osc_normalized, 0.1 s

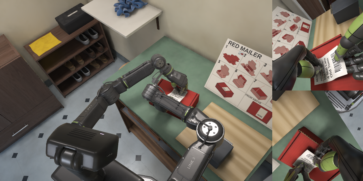R 531 14 109, 86 -6 -50, -51 -4 -86, 1, tips 16 40 123, 21 56 125, 4 57 125, -12 52 122, -27 54 109. L 608 8 91, 1 -2 -100, -18 98 -3, 0, tips 14 -46 123, 21 -51 126, 6 -50 125, -13 -51 121, -28 -53 109. Base. Camera 16 -304 1025, 41 45 -79, 56 -81 -17

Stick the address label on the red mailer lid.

[0.000, 0.000, 0.000, 0.000, 0.000, 0.000, 0.85, -0.001, -0.020, 0.000, 0.000, 0.022, -0.001, 0.000, 0.018, 0.000, 0.000, 0.031, 0.000, 0.001, 0.031, 0.000, 0.000, 0.000, 0.000, 0.000, 0.000, 0.000, 1.00, 0.000, 0.000, 0.000, 0.000, 0.000, 0.000, 0.000, 0.000, 0.000, 0.000, 0.000, 0.000, 0.000, 0.000, 0.000, 0.000, 0.000, 0.000]
